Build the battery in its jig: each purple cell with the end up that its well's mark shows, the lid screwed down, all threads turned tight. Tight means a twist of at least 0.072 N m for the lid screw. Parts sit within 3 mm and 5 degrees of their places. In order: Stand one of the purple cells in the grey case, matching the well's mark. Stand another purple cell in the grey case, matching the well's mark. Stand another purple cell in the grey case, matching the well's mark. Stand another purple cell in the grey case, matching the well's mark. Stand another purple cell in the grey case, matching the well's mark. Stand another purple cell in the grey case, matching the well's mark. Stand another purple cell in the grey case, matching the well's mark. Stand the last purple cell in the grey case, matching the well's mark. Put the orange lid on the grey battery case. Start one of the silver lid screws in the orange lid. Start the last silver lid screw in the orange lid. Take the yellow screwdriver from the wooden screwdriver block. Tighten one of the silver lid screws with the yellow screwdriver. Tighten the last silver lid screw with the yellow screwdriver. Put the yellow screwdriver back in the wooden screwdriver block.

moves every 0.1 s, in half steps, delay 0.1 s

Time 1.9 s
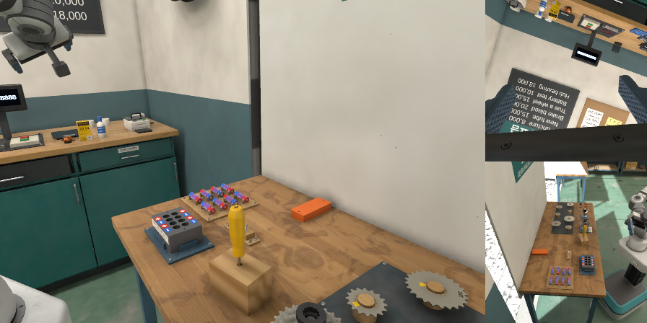C518 R382495444450532581430540441110e389455309

hold
B500500497
B499500488
B498500474
B497500457
R503500499 B497500442
B496501427
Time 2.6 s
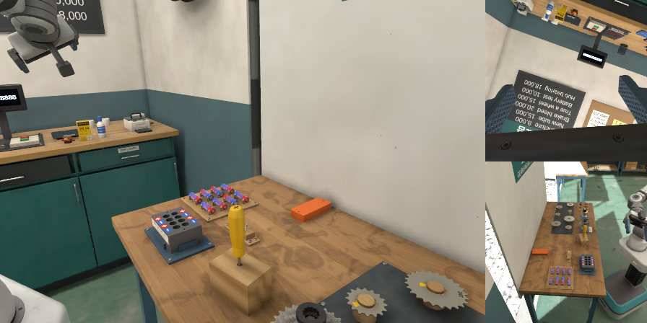C518 R387495444455532583427540445110e388455308

B495501414
R502500501 B494501402
B494501393
R504500500500502500500 B494502386
B493504383
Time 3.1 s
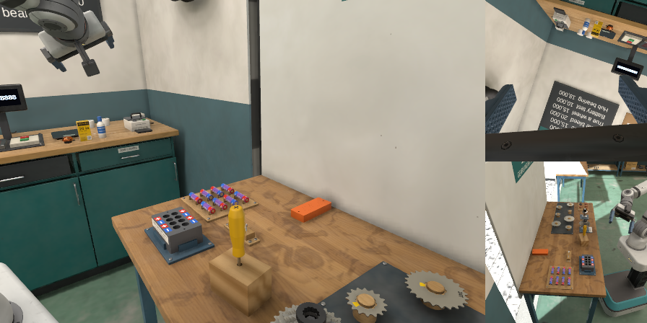C518 R414495439474532591416540462110e384455307

B493503385
B496501392
B495505402
B496505411
R494500501 B498502421
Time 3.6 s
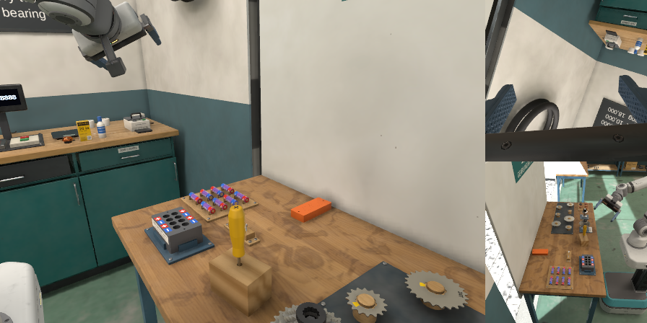C518 R444495424502532595409540489110e377455307

B497505434
R491500503 B497506449
B499504467
R508500498
R499500502500498500500
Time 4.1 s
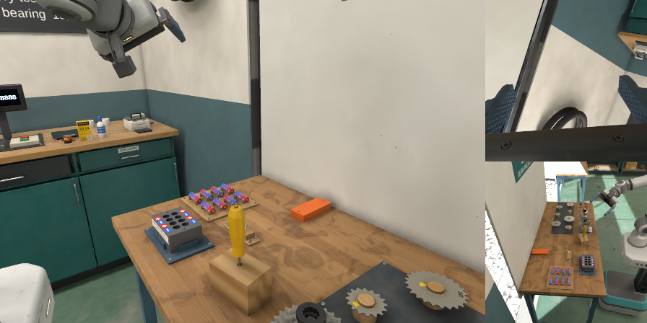C518 R460495412517532593408540503110e375456306

R492498505
hold
hold
hold
hold
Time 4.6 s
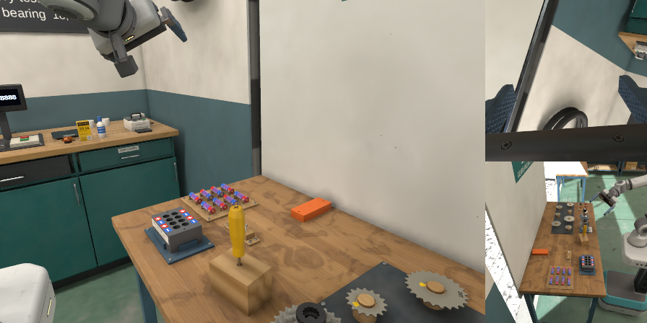C518 R460495413517532593408540503110e375455307

hold
hold
hold
R501504503499498497460 B500500500
R508524517496492488460
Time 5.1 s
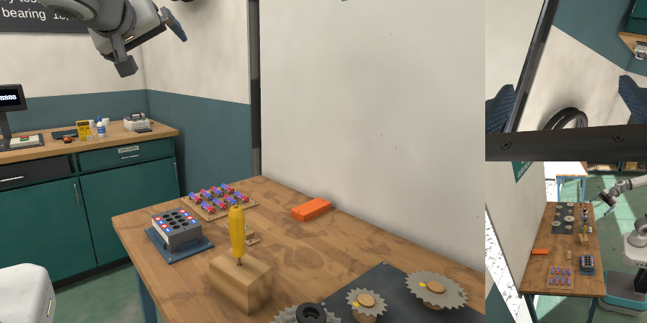C518 R460495413517532593409540503110e375455307

R518550535492484476460
R529576559484468454500
R537592576480454435460
R543600589479444422460
R543600592482438417460
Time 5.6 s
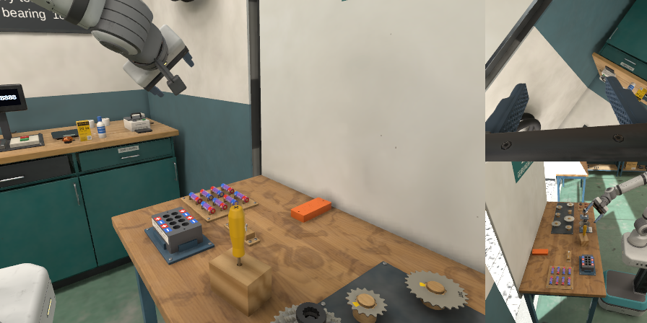C518 R466511426505538592432569475078e392452318

R542596591486434415460
R543596589489432417464
R543596589492430416500
R543598589496428417500
R542600586501426420500
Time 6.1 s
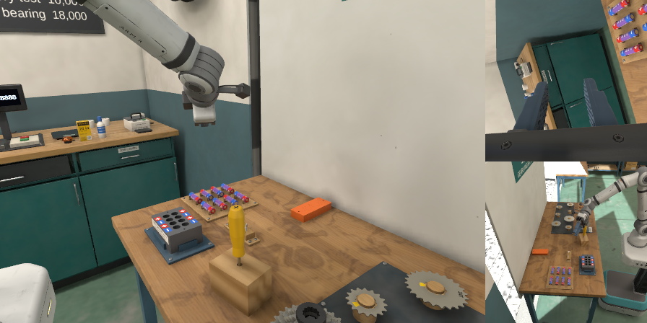C518 R478539451483553583527584452028e428459349

R541604581503424421500
R538608574508422422500
R534612569511418424500
R530620560514416426500
R527628551515416429500
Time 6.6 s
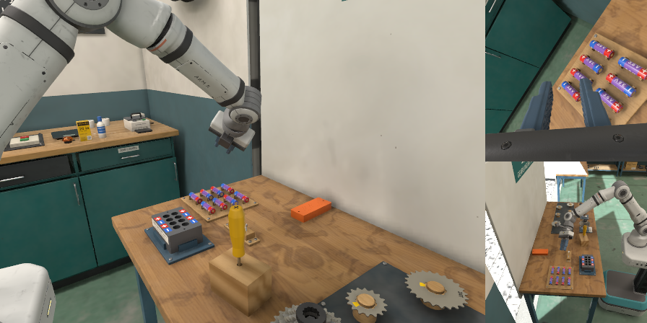C518 R487564469468563571587549496028e446476369

R517630537516420434500
R513628525517428444500
R507604512513448461500
R502574504508470477500
R500536500505488489500
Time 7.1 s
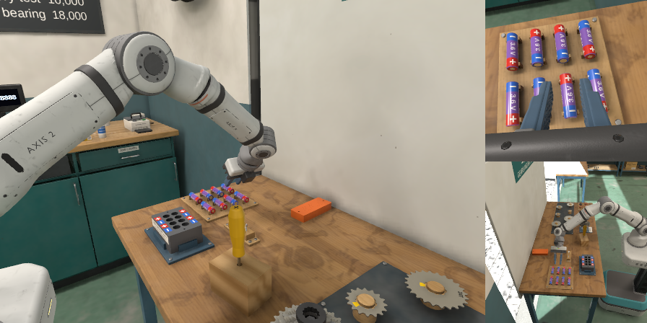C518 R490594476461572558584503554028e459500385

hold
R500500500500500500500
hold
hold
hold
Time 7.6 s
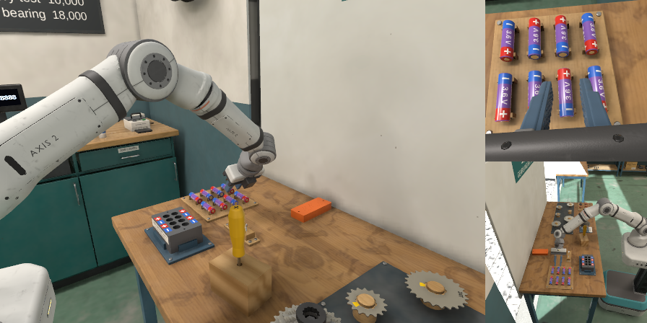C518 R490597476461572557582500557028e460503386

hold
R498504496
R497512493
R499522494
R501530498
R500536500
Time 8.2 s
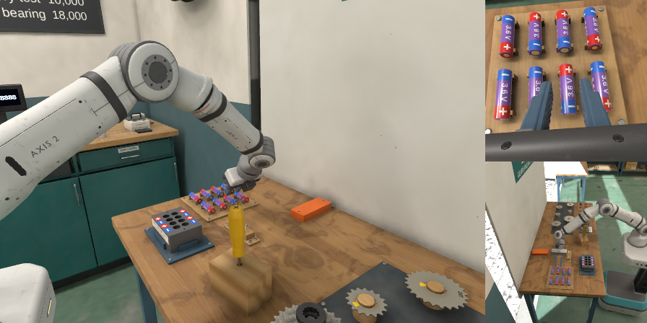C518 R490601475461572557582500557028e460504387

R500536500
R500526500
R500516500
hold
hold
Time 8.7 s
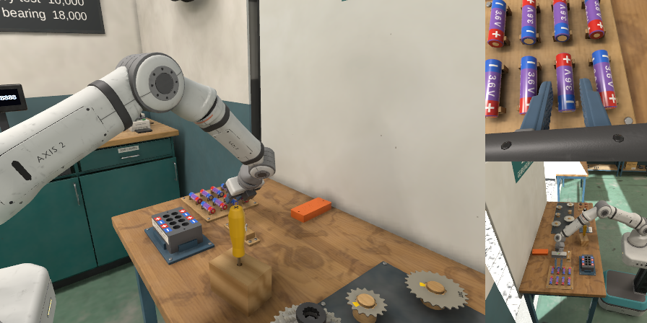C518 R490607475461572557582500557028e462508388

R500500500
R500500500500500500472
hold
hold
hold
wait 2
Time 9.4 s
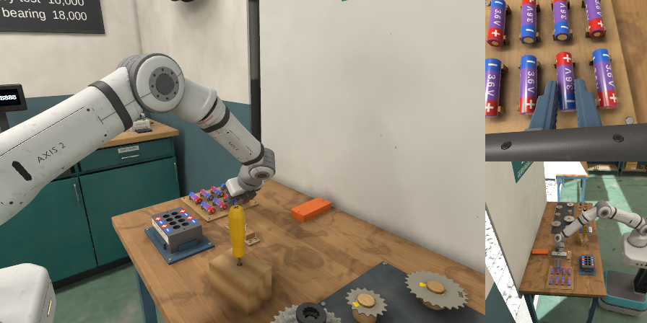C518 R490607475461572557582500557017e462508388

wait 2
R497476498
R494452494498498496500
R486438477489496488500
R475442460476494478500
R469452445466496457500
